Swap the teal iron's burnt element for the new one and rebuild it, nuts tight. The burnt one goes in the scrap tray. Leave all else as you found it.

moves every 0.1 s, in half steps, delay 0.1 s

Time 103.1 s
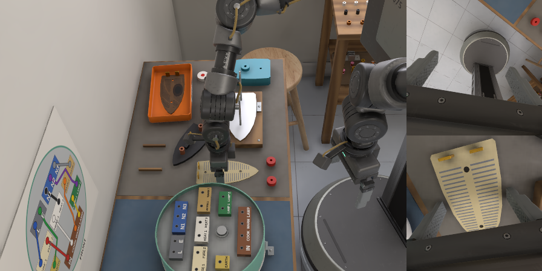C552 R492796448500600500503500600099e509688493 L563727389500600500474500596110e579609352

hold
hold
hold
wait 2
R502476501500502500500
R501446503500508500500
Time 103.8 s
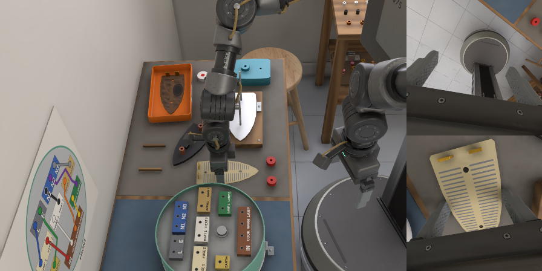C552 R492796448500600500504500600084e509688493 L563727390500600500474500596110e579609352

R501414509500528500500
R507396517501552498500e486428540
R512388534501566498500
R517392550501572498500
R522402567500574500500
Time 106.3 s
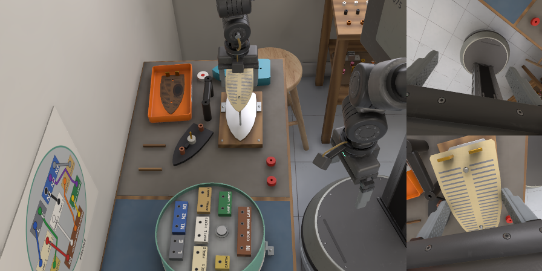C552 R509759501500600500600500493084e512663555 L563727390500600500474500596110e579609352

R501510498
hold
hold
hold
R500518500
R500538500
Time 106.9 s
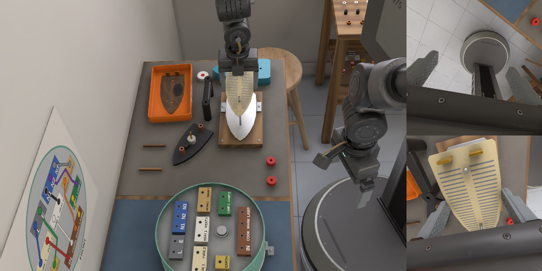C552 R509761500500600500600500493084e512665555 L563727390500600500474500596110e579609352

R500556500
R500564500e494540487
R500568500
R502568501
R502562501
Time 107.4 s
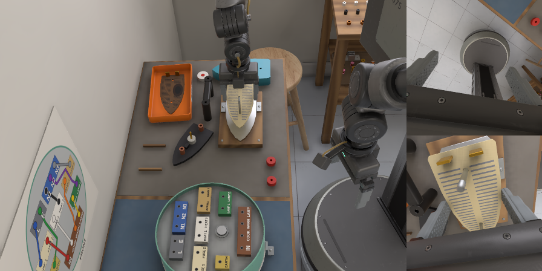C552 R509776500500600500600500493084e510675552 L563727390500600500474500596110e579610352

R500558500
R500542500
R502524501
R500508500
R500502500
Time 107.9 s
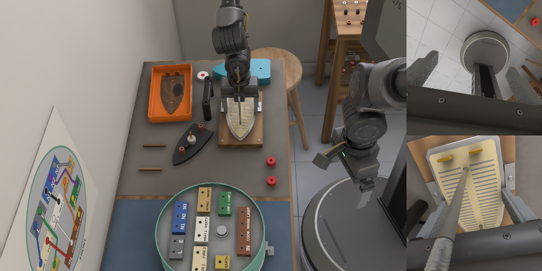C552 R509789500500600499600500493084e510684551 L562727390500600500474500596110e579609352

hold
hold
R500500500500502500510
hold
hold
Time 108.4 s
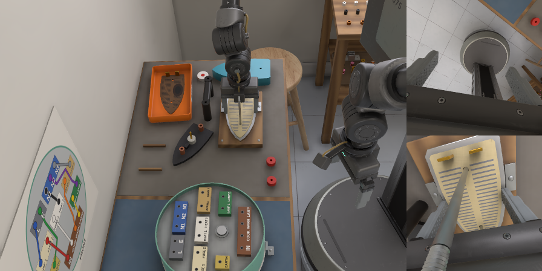C552 R509789500500600500600500492084e510685551 L563727390500600500474500596110e579610352

hold
hold
hold
R502476501
R502450501e499460508
R500426500e500444506
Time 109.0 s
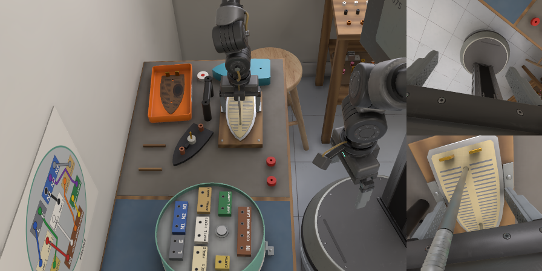C552 R509786500500600499600500492094e510684551 L562727390500600500474500596110e579610352

R500412500e503436510
R501408498
R496412499500496500500
R485440493501484498500
R472466482501466498500
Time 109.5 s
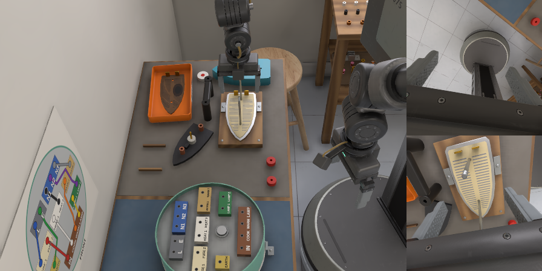C552 R509764500500600499600500495094e511668554 L563727390500600500474500596110e579609352

R459494471500436500500
R448512466500408500500e485496457
R445522464500394500500e484496448
R445524464499392502500
R446526467499392502500
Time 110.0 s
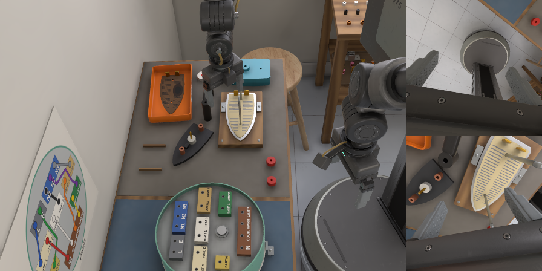C552 R497765492501600500579500562094e509665545 L563727389500600500474500596110e579609352

R448526467499392502500
R448526466499390502500e489502439
R448528466499392502500e490510442
R448528466499392502500e492520449
R448530467499392502500e493534451
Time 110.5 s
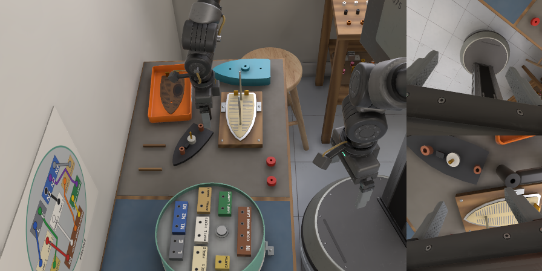C552 R483772483501600500492500600094e505667530 L563727389500600500474500596110e579609352

R448528467499390502500e494534449
R450528468500396500500e497540446 Le497498501
R457526473500424500500e498538449
R464522475499454502500e502532458
R478510484499478502500e505514474
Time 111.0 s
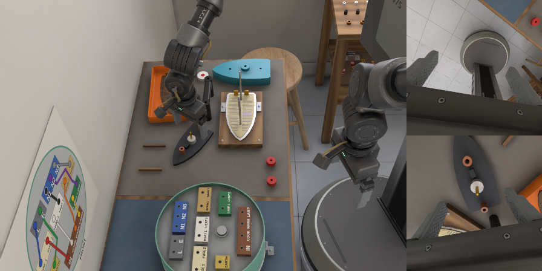C552 R470779475501600500421500561094e504676516 L562727390500600500474500596110e579609352

hold
hold
hold
hold
hold
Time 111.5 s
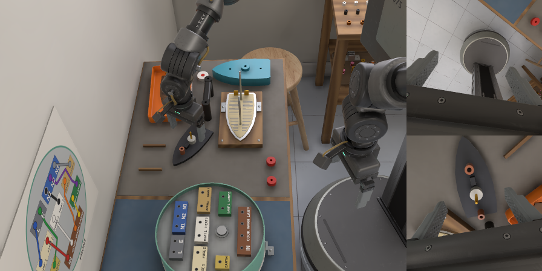C552 R468780474500600500417500556094e505678513 L563727390500600500474500596110e579609352

R500520500
R499542502500498500500
R499562502
R498564499e508558488
R503554499
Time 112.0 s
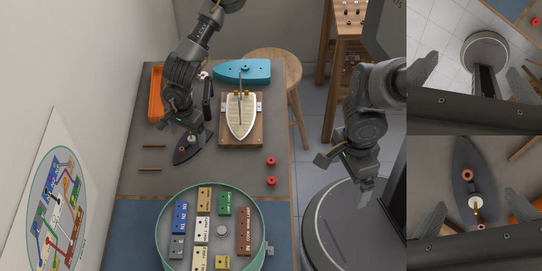C552 R468789474500600500417500555094e505684511 L563727390500600500474500596110e579609352

R502534501
R500514500
hold
hold
R500500500500500500467
hold
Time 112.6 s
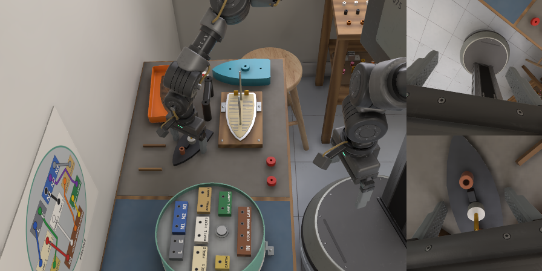C552 R468796474500600500417500555094e506691509 L563727390500600500474500596110e579609352

hold
hold
hold
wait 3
R500478500
R502456501
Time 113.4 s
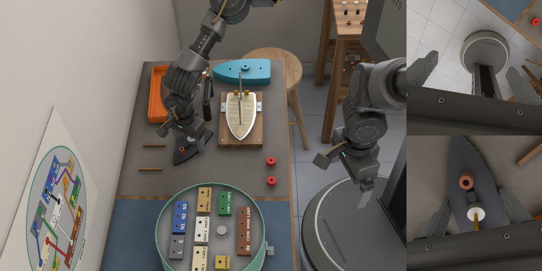C552 R468796474500600500417500555077e506691509 L563727390500600500474500596110e579609352

R502432501499494502500
R507418504500488500500
R513412506500484500500
R516416508500482500500
R523422512500482500500
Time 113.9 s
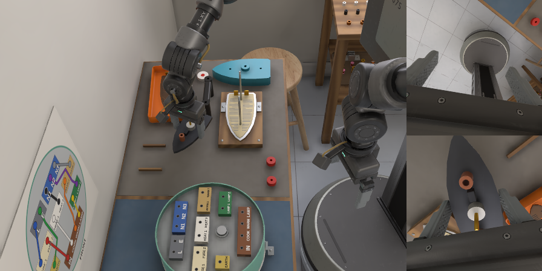C552 R470778475500600500412500548077e504679515 L562727390500600500474500596110e579609352

R530426517501484498500
R539430522501484498500
R545434524500482500500
R550442526500482500500
R555448529500482500500
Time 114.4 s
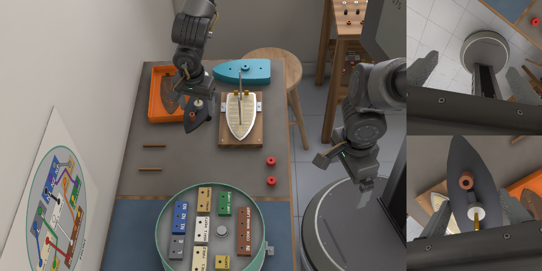C552 R479760480499600500406500533077e505664527 L562727390500600500474500596110e579609352

R559458531501482498500
R563464532501482498500
R567472533500482500500
R570480536500482500500
R570490536501484498500e514486545
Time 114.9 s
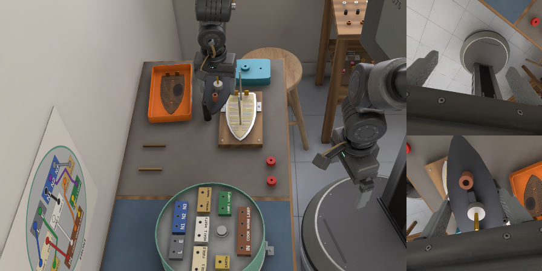C552 R495751489499600499401499517077e509656541 L562727390500600500474500596110e579609352

R566498535501486498500e513492536
R554512529501490498500e508504526
R536520519500494500500e503512516
R518514508
R508502503
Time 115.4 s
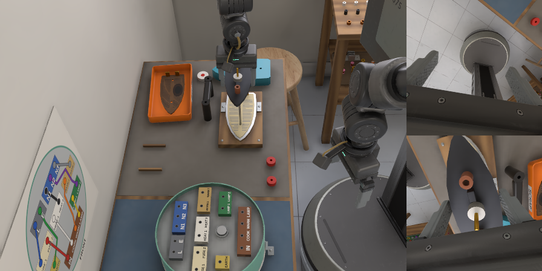C552 R509754496500600499400500507077e512656550 L563727390500600500474500596110e579609352

hold
hold
R500502500
R500508500
R500516500
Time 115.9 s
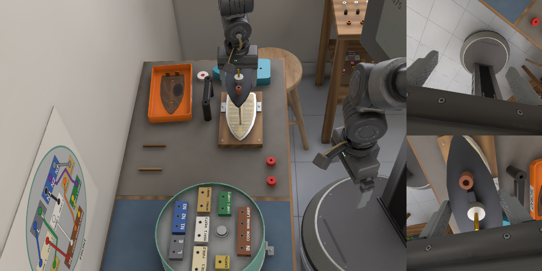C552 R509755496500600499400500507077e511657550 L563727390500600500474500596110e579609352

R500520500
R503520499
R501514498500498500500
R500506500
hold
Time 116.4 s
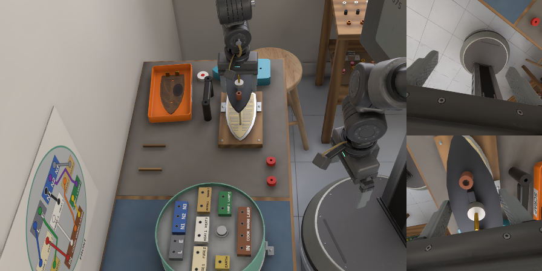C552 R509761496500600499400500507077e510661549 L562727390500600500474500596110e579609352

hold
R502514501
R502534501
R500552500
R501560498
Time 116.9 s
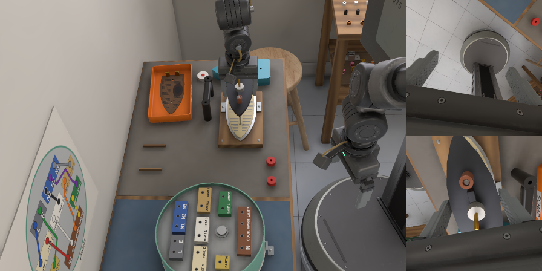C552 R509766496500600499400500507077e510664549 L563727390500600500474500596110e579609352

R501564498
R500562500e493542483
R500558500
R502550501
R502536501
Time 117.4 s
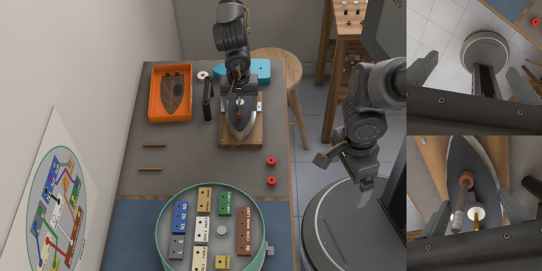C552 R509783496500600499400500507077e508676546 L563727390500600500474500596110e579609352

R500518500
R501506498
hold
hold
R500496500
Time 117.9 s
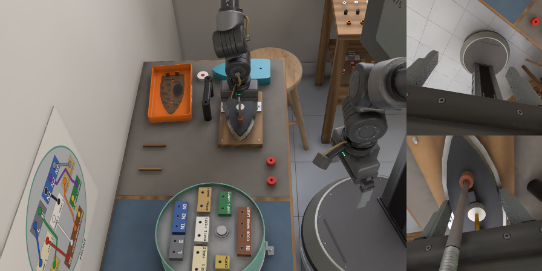C552 R509788496500600499400500506077e508681545 L563727390500600500474500596110e579609352

R500500500500500500513
hold
hold
hold
hold
hold
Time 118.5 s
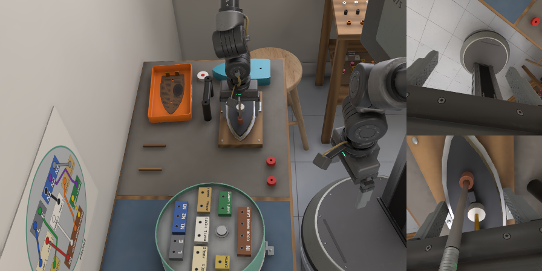C552 R509788496500600499400500507090e508681545 L563727390500600500474500596110e579609352

R502476501
R502450501
R500428500
R500418500500500500520
R500412500e507430511
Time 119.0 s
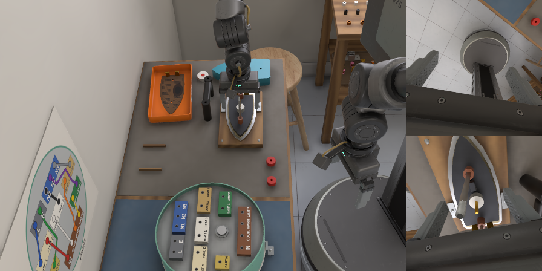C552 R509777496500600499400500507090e508675546 L563727390500600500474500596110e579609352

R501416504503502499500
R502436518503510499500
R504464537500522500500
R505492567500550500500
R507514591501576498500
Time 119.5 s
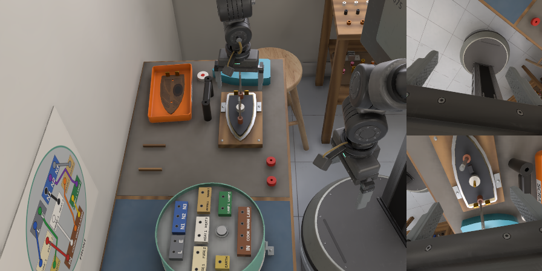C552 R509761501500600500402500518110e511661553 L563727389500600500474500596110e579609352

R511528605501596498500
R509534609500602500500
R510538607500602500500
R510540607500602500500
R511542599500598500500
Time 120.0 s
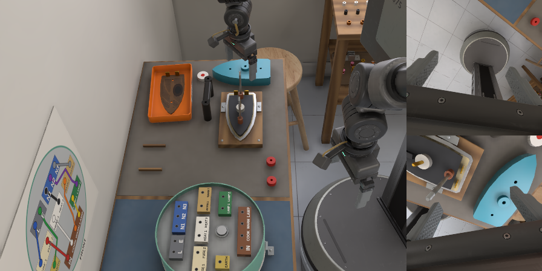C552 R512769529500600499452501588110e525669578 L563727390500600500474500596110e579609352

R508544589502590501500
R505542565502560501500
R503534541502530501500
R502520518500512500500
R501506504
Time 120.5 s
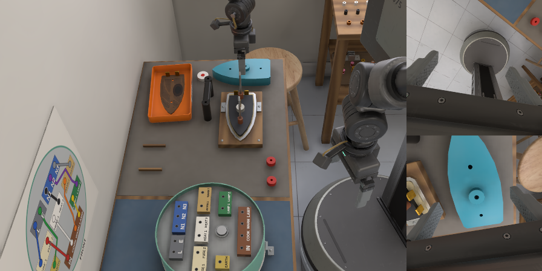C552 R514779547500600500507500600110e538676591 L563727390500600500474500596110e579609352

hold
hold
R502516501
R502536501e496524494
R502552501e494538492
R501556498e489532488
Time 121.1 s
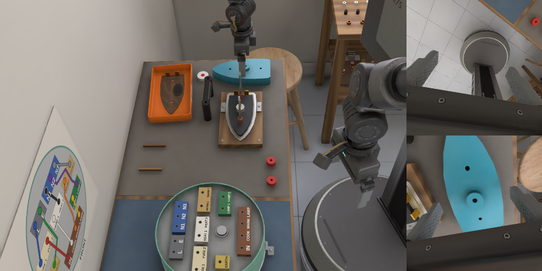C552 R514783547500600500508500600110e538679591 L563727390500600500474500596110e579609352

R501546498e489524488
R498528499
R500512500
hold
hold
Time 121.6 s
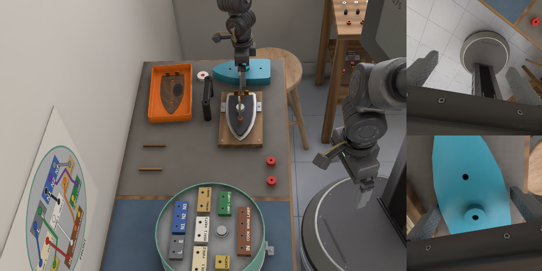C552 R514793547500600500508500600110e536685589 L563727390500600500474500596110e579609352

R500500500500500500474
hold
hold
hold
hold
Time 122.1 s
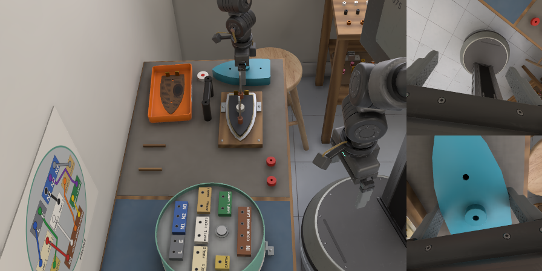C552 R514793547500600500508500600096e536685589 L563727390500600500474500596110e579609352

hold
R501476498
R501450498
R500424500500498500500
R501408498500490500500
R501396492500470500500
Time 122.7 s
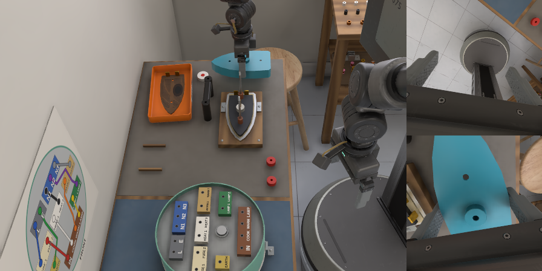C552 R514782547500600499506501600096e538681592 L563727390500600500474500596110e579609352

R498390482502448501500
R496388467502434501500e489448488
R495394452501430498500e475436475
R495400435501428498500e460422455
R493412422501430498500e454418444
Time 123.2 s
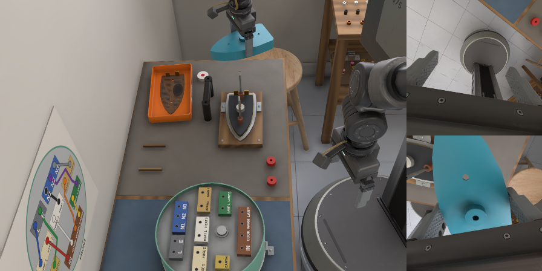C552 R513754539500600499456500590096e538668592 L563727390500600500474500596110e579609352

R491428408500430500500e447426427
R491444397500430500500e444428411
R491468391500430500500e442440398
R490488387500430500500e441460389
R492524394500432500500e441496395
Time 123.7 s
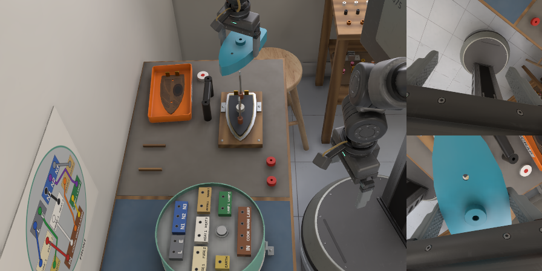C552 R511739513500600500411500546096e524649571 L563727390500600500474500596110e579609352

R492556411498436499500e446534412
R493576445498456499500e458556443
R497578478497480501500
R499568496499494502500
R501550503
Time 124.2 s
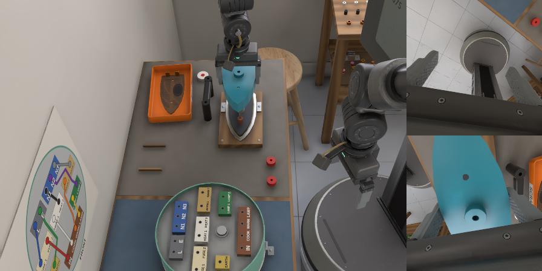C552 R509755497500600500400500507096e512656551 L562727389500600500474500596110e579609352

R502526501
R500508500
hold
hold
R501504503
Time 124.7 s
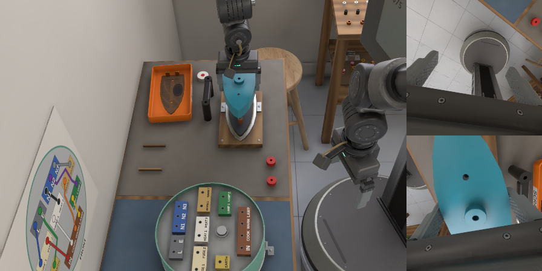C552 R509760497500600500400500507096e511661550 L563727389500600500474500596110e579609352

R501512503500498500500
R501522503
R500526500
R500522500
R500518500
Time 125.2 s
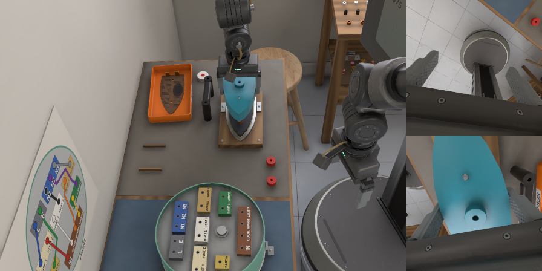C552 R509765497500600500400500506096e510664550 L563727390500600500474500596110e579609352

hold
hold
hold
R500518500
R500538500
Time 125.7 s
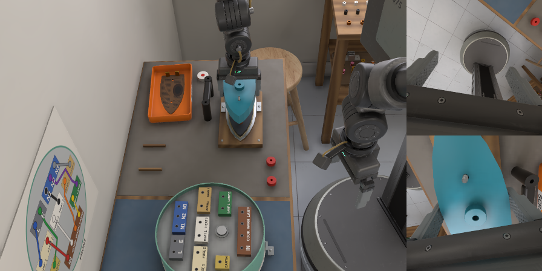C552 R509767497500600500400500506096e510666550 L563727390500600500474500596110e579609352

R500554500
R500558500e495536490
R500560500
R500554500
R500538500
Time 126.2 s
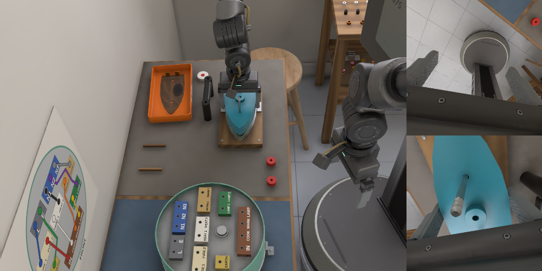C552 R509782497500600500400500506096e509675547 L563727390500600500474500596110e579609352

R502522501
hold
R500502500
hold
hold
